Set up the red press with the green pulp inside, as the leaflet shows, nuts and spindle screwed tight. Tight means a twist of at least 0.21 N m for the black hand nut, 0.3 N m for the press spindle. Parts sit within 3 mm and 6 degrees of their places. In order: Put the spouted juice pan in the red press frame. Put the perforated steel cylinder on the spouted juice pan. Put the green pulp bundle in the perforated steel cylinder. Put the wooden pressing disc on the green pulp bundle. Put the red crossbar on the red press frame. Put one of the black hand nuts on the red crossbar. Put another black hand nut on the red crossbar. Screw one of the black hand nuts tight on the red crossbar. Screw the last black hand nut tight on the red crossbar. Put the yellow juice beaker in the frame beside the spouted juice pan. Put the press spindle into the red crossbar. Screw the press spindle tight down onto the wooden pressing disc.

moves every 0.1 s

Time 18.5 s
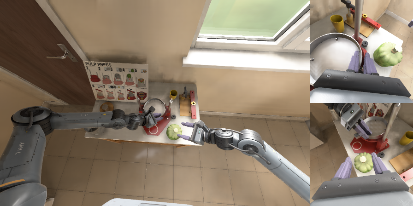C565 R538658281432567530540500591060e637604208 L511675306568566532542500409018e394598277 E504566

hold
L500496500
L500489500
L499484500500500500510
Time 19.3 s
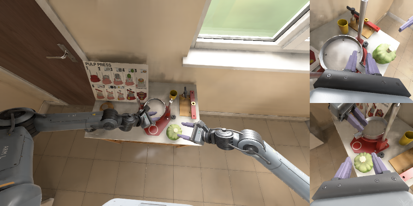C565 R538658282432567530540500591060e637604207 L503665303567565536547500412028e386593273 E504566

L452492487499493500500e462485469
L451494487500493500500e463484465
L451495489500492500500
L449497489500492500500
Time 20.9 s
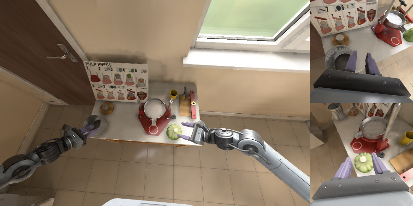C565 R537658281432567530540500591060e637604207 L414661284543567561582500442028e354561198 E504566

L479500496500497500500
L489500498500498500500
L496500499
L499500500
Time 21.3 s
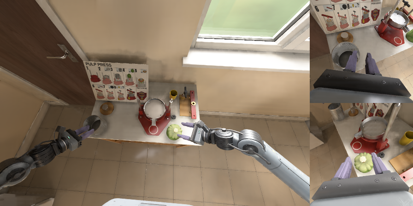C565 R538658281432567530540500591060e637604207 L409661283542567562583500444028e355559195 E504566

hold
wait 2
L502505502
L503511505
L506519510
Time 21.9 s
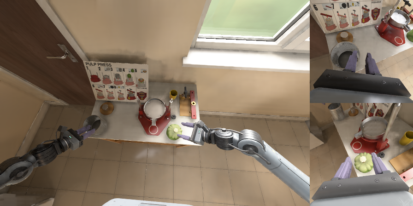C565 R538658281432567530540500591060e637604207 L410663284542567562583499444028e354560198 E504566

L507526512
L507527510
L504525507
L502520504
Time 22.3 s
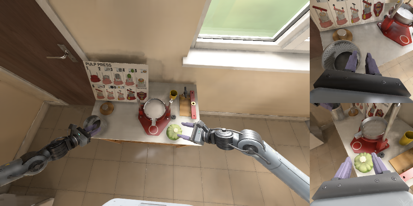C565 R538658281432567530541500591060e637604207 L413675289542567562583499444028e353568211 E504566

L501514502
L501507500
hold
hold
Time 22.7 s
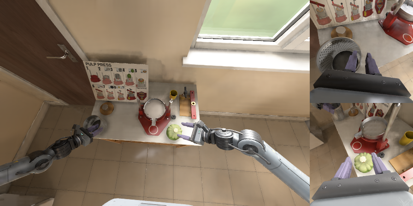C565 R538658281432567530540500591060e637604207 L413679289542567562583499444028e353570215 E504566

L500500500500500501472
hold
hold
hold
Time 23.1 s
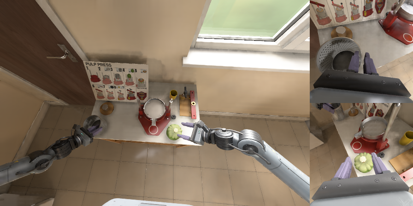C565 R538658281432567530540500591060e637604207 L413679289541567562583500444011e353570215 E504566

hold
L499500500
hold
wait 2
L499500500501500500500
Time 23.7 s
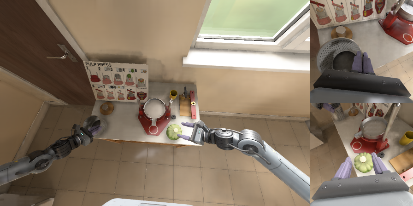C565 R538658281432567530540500591060e637604207 L413678289542567561583500444007e353570215 E504566

hold
L499500500
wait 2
L499494500
L501488501499500501500
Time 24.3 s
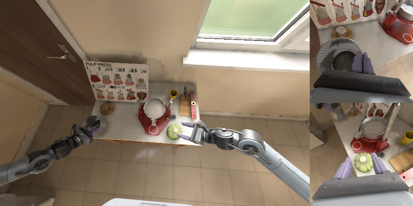C565 R538658281432567530540500591060e637604207 L413678289541567562583500444007e353570214 E504566

L512485504496500503500
L524485506492500506500
L535485507488500508500
L542484507487501509500
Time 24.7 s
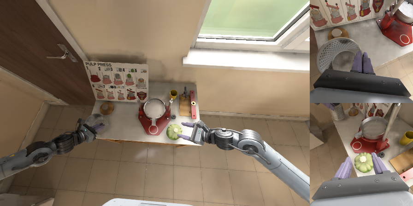C565 R538658281432567530540500591060e637604208 L422671291535577553583499445007e353569215 E504566

L546482507488501509500
L548482506489501508500
L548481505490500507500e521512573
L548481504492500506500e531504579
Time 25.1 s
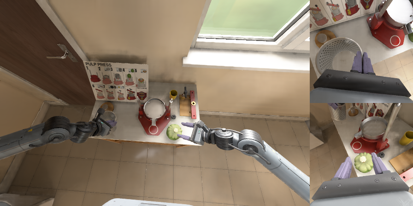C565 R537658281432567530541500591060e637604208 L443663293526589538583499444007e359575241 E504566

L548481504495500505500
L549481502496500503500
L550481501
L550480501
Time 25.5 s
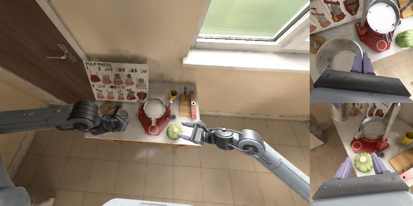C565 R538658281432567530541500591060e637604208 L465655294522592532583500445007e377575270 E504566

L550480501502500499500
L551481501504500498500e554482539
Re500500500 L551482502507501496500e553477532
L551483505510501494500e551484525
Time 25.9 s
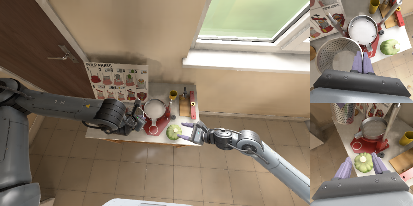C565 R538659281432567530540500591060e637606207 L485649295524590536583500445007e401569288 E504566

L547487507512500492500e543498517
L545490513514500490500e533506511
L539501521514500490500e517524504
L532510528513500491500
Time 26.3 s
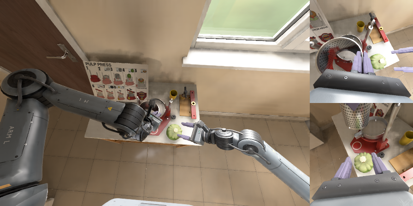C565 R538658281432567530540500591060e637604207 L508643301537575554583499444007e415571293 E504566

L519516532510500494500
L508519531506500497500
L502515523503500498500
L499510514
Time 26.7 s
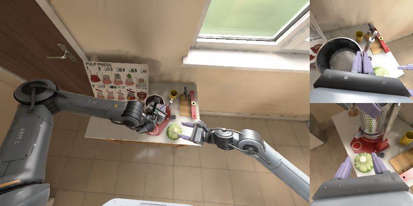C565 R537658281432567530540500591060e637604207 L514650313542567561583500444007e412579291 E504566

L498505507
hold
hold
hold
hold
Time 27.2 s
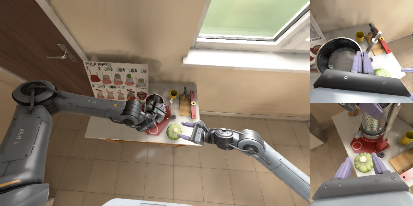C565 R538658281432567530540500591060e637604207 L514652315542567561583499444007e411579291 E504566

L500501502
L500502504499499501500
L500505503
L500507501
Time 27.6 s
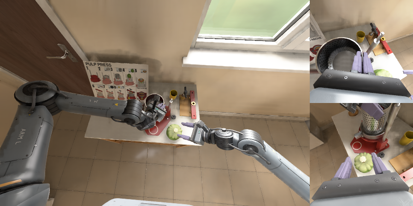C565 R538658281432567530540500591060e637604207 L514653316541568561583499445007e411580291 E504566

L499509499
L499508499
L500504500
hold
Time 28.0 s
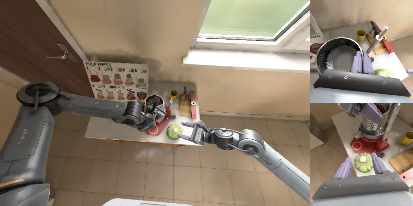C565 R538658281432567530540500591060e637604207 L514656316541568561583499445007e411581291 E504566

hold
L500500500500500500515
hold
hold
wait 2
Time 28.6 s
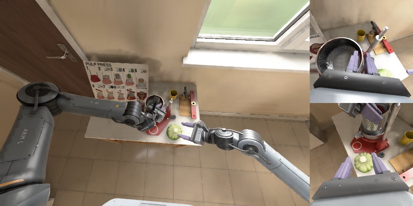C565 R538658281432567530540500591060e637604207 L514656316541568561583499445022e411581291 E504566

hold
L500496500
L500489500
L498481499500500500540
